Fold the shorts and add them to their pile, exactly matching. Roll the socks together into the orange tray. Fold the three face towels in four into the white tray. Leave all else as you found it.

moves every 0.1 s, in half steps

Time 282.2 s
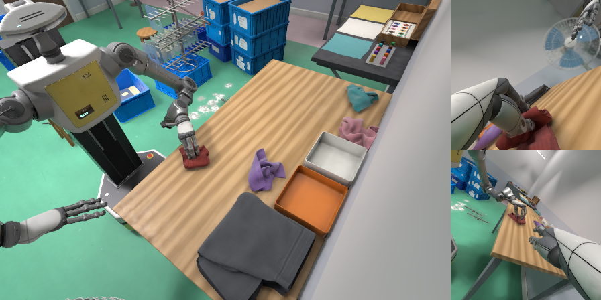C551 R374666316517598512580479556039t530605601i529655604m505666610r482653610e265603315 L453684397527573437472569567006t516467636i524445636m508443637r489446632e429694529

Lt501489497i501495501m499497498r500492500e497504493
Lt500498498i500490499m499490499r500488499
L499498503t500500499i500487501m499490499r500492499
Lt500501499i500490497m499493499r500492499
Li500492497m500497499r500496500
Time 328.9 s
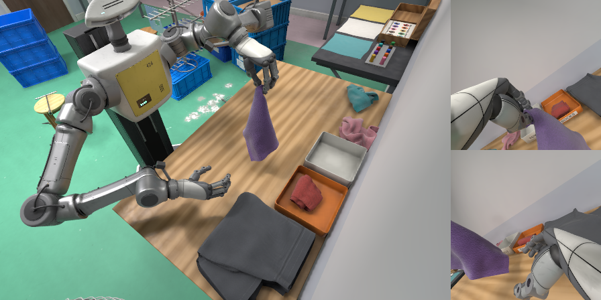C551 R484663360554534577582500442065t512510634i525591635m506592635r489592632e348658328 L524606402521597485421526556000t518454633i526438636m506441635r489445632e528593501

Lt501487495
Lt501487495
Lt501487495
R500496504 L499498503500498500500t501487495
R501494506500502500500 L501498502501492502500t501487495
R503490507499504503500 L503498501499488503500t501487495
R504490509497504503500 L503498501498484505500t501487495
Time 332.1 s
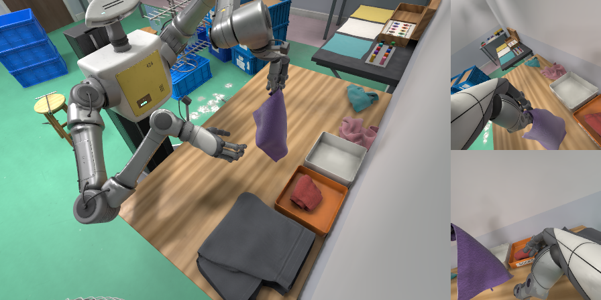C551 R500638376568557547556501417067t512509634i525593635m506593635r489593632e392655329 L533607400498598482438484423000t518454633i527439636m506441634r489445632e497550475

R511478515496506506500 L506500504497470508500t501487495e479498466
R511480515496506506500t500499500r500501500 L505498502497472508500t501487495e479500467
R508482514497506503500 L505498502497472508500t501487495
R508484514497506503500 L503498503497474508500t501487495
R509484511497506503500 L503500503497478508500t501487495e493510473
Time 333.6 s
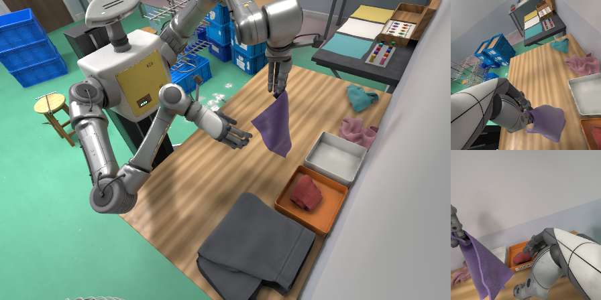C551 R505630381567565535546500411068t512509634i525593635m506593635r489594632e408645332 L536607399495597475483474405000t518454633i526439636m506441634r489445632e491552465

Lt501487495
Lt501487495
Lt501487495
Lt501487495
Lt501487495
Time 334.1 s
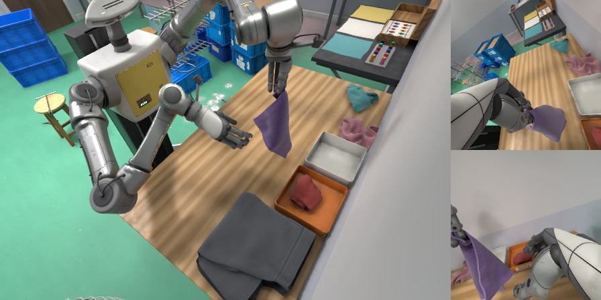C551 R505630381567565536547500411068t512509634i525593635m506593635r489594632e408645332 L536607399495597475483475405000t518454633i526439636m506441634r489445632e491552465

Lt501487495
Lt501487495
Lt501487495
Lt501487495
Lt501487495
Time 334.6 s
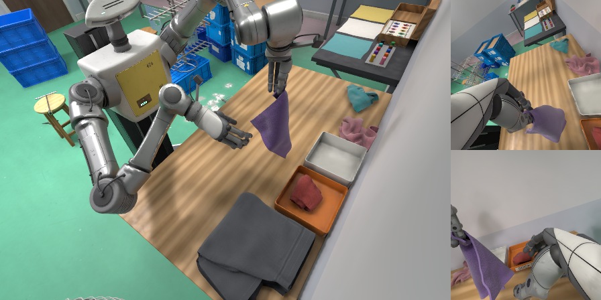C551 R505630381567565536547500411068t512509634i525593635m506593635r489594632e408645332 L536607399495597475483475405000t518454633i526439636m506441634r489445632e491552465

Lt501487495
Lt501487495
Lt501487495
Lt501487495
Lt501487495
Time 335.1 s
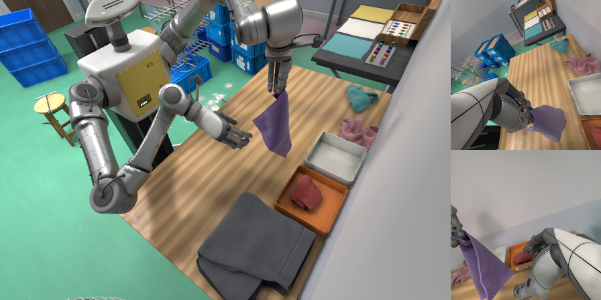C551 R505630381567565536547500411068t512509634i525593635m506593635r489594632e408645332 L536607399495597475483475405000t518454633i526439636m506441634r489445632e491552465

Lt501487495
Lt501487495
Lt501487495
Lt501487495
Lt501487495
R500500504500502500500 Lt501487495
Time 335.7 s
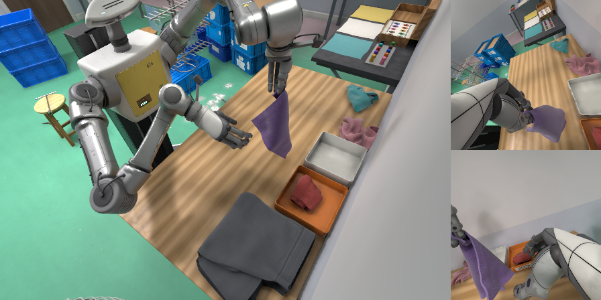C551 R505630381567565536547500411068t512509634i525593635m506593635r489594632e408645332 L536607399495597475483475405000t518454633i526439636m506441634r489445632e491552465

R503500512501506502500 Lt501487495
R505500522501512502500m500499500r500499500 Lt501487495
R508502529502516504500e544492522 Lt501487495
R511502535502520506500e557486530 Lt501487495
R514502538503522507500t500501500i500499500e564486538 Lt501487495
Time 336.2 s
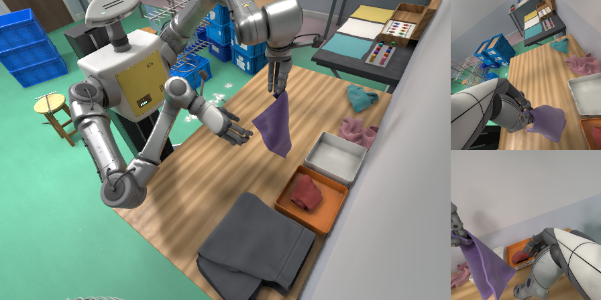C551 R507631386570566529536503407068t512509634i525593635m506593635r489593632e417644336 L536607399495597475483475405000t518454633i526439636m506441634r489445632e491552465

R515504539503524507500r500499500e567490545 Lt501487495
R516504541503524507500t500506500i500497500m500498500e562486543 Lt501487495
R514504542503522507500t500501500i500499500m500499500e553456532 Lt501487495
R513504540503520507500e539424514 Lt501487495
R512504534502518506500t500499500m500499500r500499500e530412509 Lt501487495
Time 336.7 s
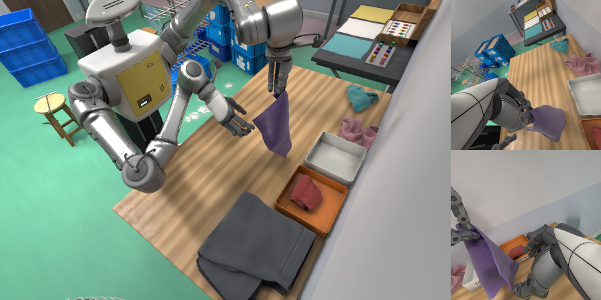C551 R511633394570569518518507402064t512512634i525591635m506591635r489592632e432634345 L536607399495597475483475405000t518454633i526439636m506441634r489445632e491552465

R512504528502512504500e521432508 Lt501487495
R510506522501508502500m501500500r500498500e515460509 Lt501487495
R510510518t500506500i500497500m500499500 Lt501487495
R512514512t500502500i500498500m500498500 Lt501487495
R517518508t500504500i500498500r500499500 Lt501487495
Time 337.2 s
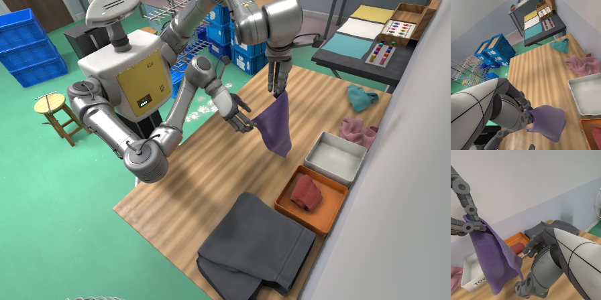C551 R515636400570570512509508401060t513514634i525589635m506590635r489590632e436625348 L536607399495597475483475405000t518454633i526439636m506441634r489445632e491552465

R519520505t500499500m500499500 Lt501487495
R519520503t500501500i500499500r500498500 Lt501487495
R518518501t500506500i500496500m500498500r500497500 Lt501487495
R514514503t500501500i500498500r500498500 Lt501487495
R510510502t500499500 Lt501487495
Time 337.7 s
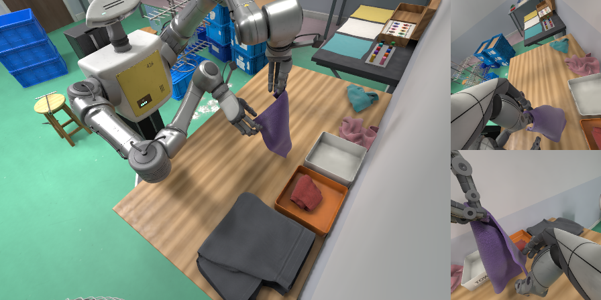C551 R519640401570571513510508401054t513517634i525587635m506588635r489588632e438628350 L536607399495597475483474405000t518454633i526439636m506441634r489445632e491552465

R504504500m500499500 Lt501487495
R500500500 Lt501487495
Lt501487495
Lt501487495
Lt501487495
Lt501487495
Lt501487495
Lt501487495
Lt501487495
Lt501487495
Lt501487495
Rt500501500i500499500m500499500r500499500 Lt501487495
Rt501504500i500496500m500496500r500496500 Lt501487495
Ri500498500m500499500 Lt501487495
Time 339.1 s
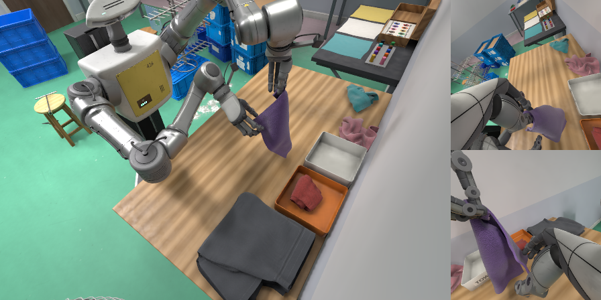C551 R520642401570570513510508401053t513516634i525585635m506585635r489586632e438628350 L536607399495597475483474405000t518454633i526439636m506441634r489445632e491552465

Rt500501500r500499500 Lt501487495
Rt500502500i500498500m500498500r500498500 Lt501487495
Rt501504500i500495500m500495500r500495500 Lt501487495
Ri500495500 Lt501487495
Rt500502500i500499500m500499500 Lt501487495
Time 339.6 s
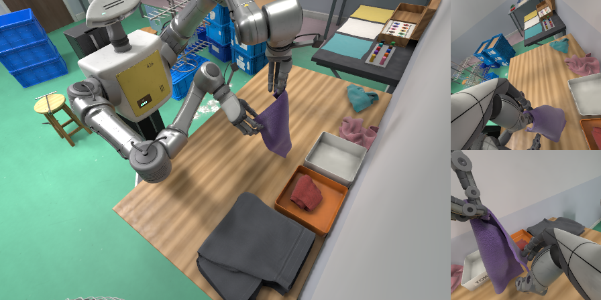C551 R520642401570570513510508401043t514521634i525579635m506581635r489580632e438628350 L536607399495597475483474405000t518454633i526439636m506441634r489445632e491552465

Rt500507499i500496499m500498499 Lt501487495
Rt500501500i500499500m500498500 Lt501487495
Rt500503500i500497500r500497500 Lt501487495
Rt500498500i500501500m500501500r500499500 Lt501487495
Rt500502500i500497500m500498500r500497500 Lt501487495
Ri500499500m500499500 Lt501487495
Rt500508499i500496500m500497500 Lt501487495
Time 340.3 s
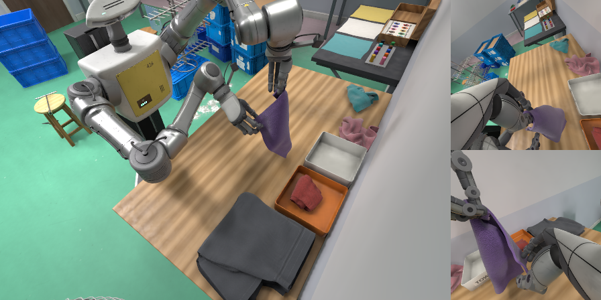C551 R520642401570570513510508401035t515526634i525576635m506578635r489576632e438628350 L536607399495597475483474405000t518454633i526439636m506441634r489445632e491552465

Rt500500501i500499500m500499500 Lt501487495
Rt499500500 Lt501487495
Rt500506499i500496500m500498500 Lt501487495
Rt500501500i500500501m501500500r500498500 Lt501487495
Rt500502500i500497500m500497500r500496500 Lt501487495
Rm500496500 Lt501487495
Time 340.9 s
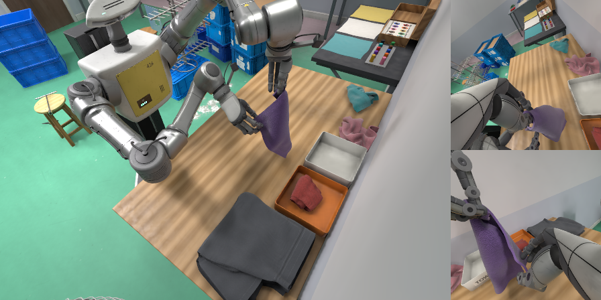C551 R520642401570570513510508401029t515530634i525573636m507576635r489574632e438628350 L536607399495597475483474405000t518454633i526439636m506441634r489445632e491552465

Rm500495500 Lt501487495
Rt500502500i500498500m500501500r500496500 Lt501487495
Rt500499500i500500501m500500501r500499500 Lt501487495
Rt500501500i500499500m500499500r500499500 Lt501487495
Rt500506499i500496499m500496499r500497500 Lt501487495
Rt500501500i500496499m500498499 Lt501487495
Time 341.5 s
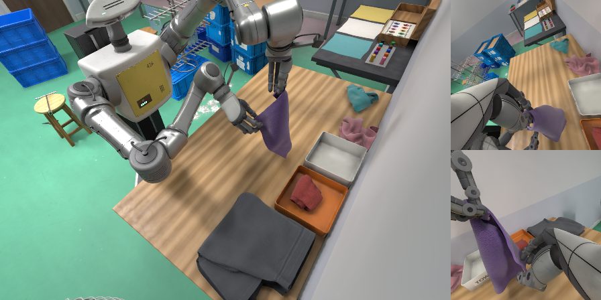C551 R520642401570570513510508401022t516532634i525569635m506571635r489569632e438628350 L536607399495597475483474405000t518454633i526439636m506441634r489445632e491552465

Rt500502500m500496500 Lt501487495
Rt500503499m500499500r500497500 Lt501487495
Rt501510497i499495498m500498499 Lt501487495
Rt501515496i499492498m500497499r500497500 Lt501487495
Rt501512496 Lt501487495
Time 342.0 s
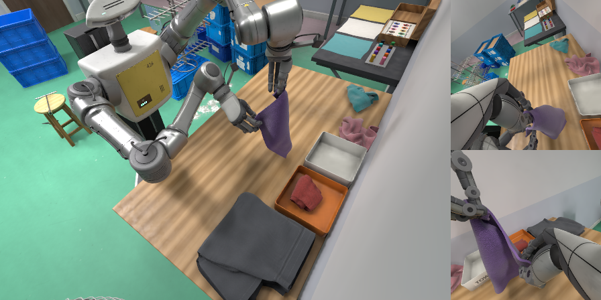C551 R520642401570570513510508401004t518544631i524561633m506567634r489564632e438628350 L536607399495597475483474405000t518454633i526439636m506441634r489445632e491552465

Rt500507498m500497499 Lt501487495
Rt499506499i499496499m500497500r500498500 Lt501487495
Rt499506499i499495499m500498500 Lt501487495
Rt500506498i499494498m500498500r500498500 Lt501487495
Rt500507498i500493498m500497500r500498500 Lt501487495
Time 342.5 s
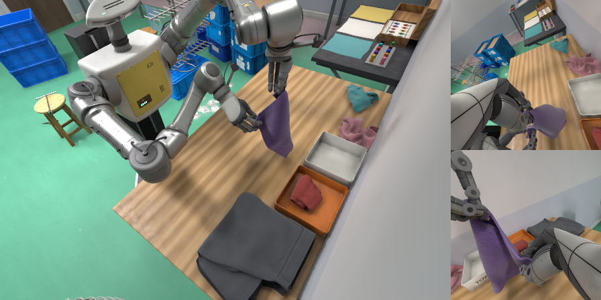C551 R520642401570570513510508401001t518546631i524562634m506564634r489562632e438628350 L536607399495597475483474405000t518454633i526439636m506441634r489445632e491552465

Rt500507498i500492498r500498500 Lt501487495
Rt500508497 Lt501487495
Rt500509497i499492498m500497499r500498500 Lt501487495
Rt500509497m500497499r500498500 Lt501487495
Rt500510497i498492497m500497499 Lt501487495
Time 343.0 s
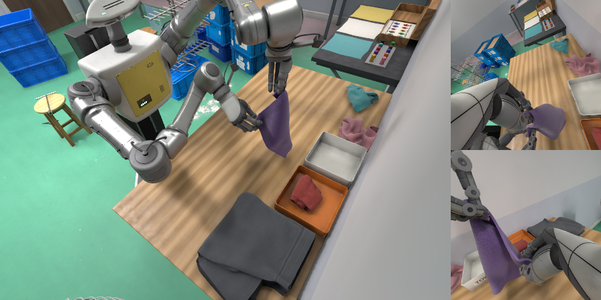C551 R520642401570570513510508401000t518545632i525561635m506562634r489559632e438628350 L536607399495597475483474405000t518454633i526439636m506441634r489445632e491552465

Rt500510496m500497499r500498499 Lt501487495
Rt500510496i498491497m500496499 Lt501487495
Rt500510496 Lt501487495
Rt500510496 Lt501487495
Rt500511496 Lt501487495
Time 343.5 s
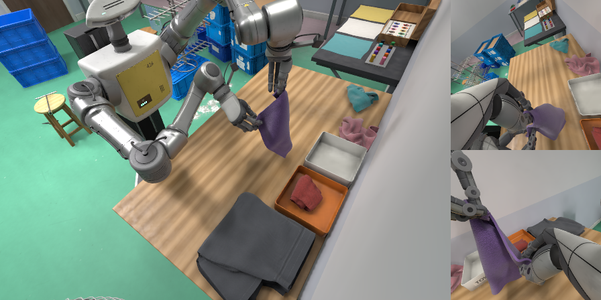C551 R520642401570570513510508401000t518545632i524560635m507561635r489557631e438628350 L536607399495597475483474405000t518454633i526439636m506441634r489445632e491552465

Rt501511496i499491497 Lt501487495
Rt501511496r500499500 Lt501487495
Rt501511496 Lt501487495
Rt501512496m500497499 Lt501487495
Rt501512496i498490497 Lt501487495
Rt501512495m500496498 Lt501487495
R496498500500498500500t501512495r500499500 Lt501487495
R493496494499494503500t501513495i499490496 L497500503502506499500t501487495
R489492490498490505500t501513495 L495502504502512499500t501487495
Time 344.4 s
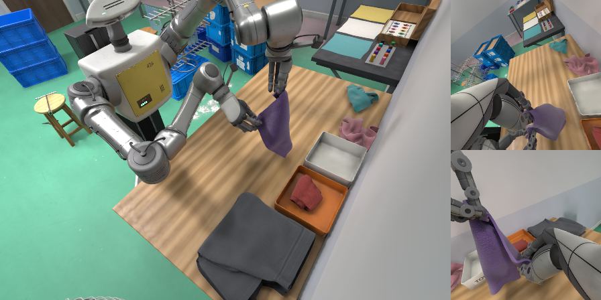C551 R520641400569571514512508401000t518545633i525560636m507561635r489555631e437628349 L536608400495597476480475405000t518454633i526439636m506441634r489445632e491552465

R486488487496486506500t501513495e475484474 L495502504504516498500t501487495
R482486484494482507500t501513495e472478471 L496502506503518497500t501487495
R479484483493478509500t501513495 L497502508505522496500t501487495
R479484481494476511500t501513495 L495504509506524498500t501487495
R480482478494476511500t501513495 L495504509506526498500t501487495
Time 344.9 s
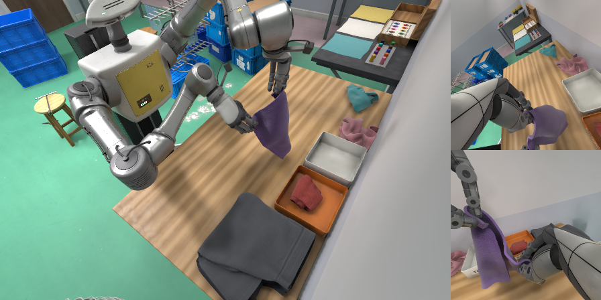C551 R516639396561577521527505404000t518545633i525559635m507561635r489555631e430623342 L536609401493598480464479409000t518454633i526439636m506441634r489445632e492550468

R480482478491476510500t501513495 L495504509506528498500t501487495
R482482479491476510500t501513495 L495504509506528498500t501487495
R483484481491476510500t501513495 L495504509506528498500t501487495
R484484483491478508500t501513495 L495506509505530496500t501487495e501494508
R487484486490480507500t501513495 L495506509505530496500t501487495e501492513
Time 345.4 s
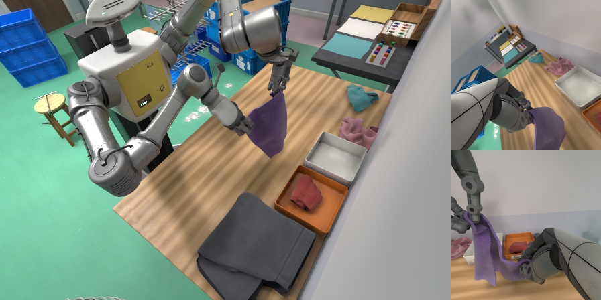C551 R511635390547584526548500412000t518545633i525559635m507561635r489555631e421618335 L535611403491599488439485422000t518454633i526439636m506442634r489445632e492548472

R490484487492482506500t501512495 L495506509505528496500t501487495
R492486491492482506500t501512495 L495506509505528496500t501487495
R493488490490482507500t501512495 L495506509505530496500t501487495
R493486490489482505500t501513495 L495506509504532494500t501487495
R492486492489484505500t501513495 L493506509504534494500t501487495
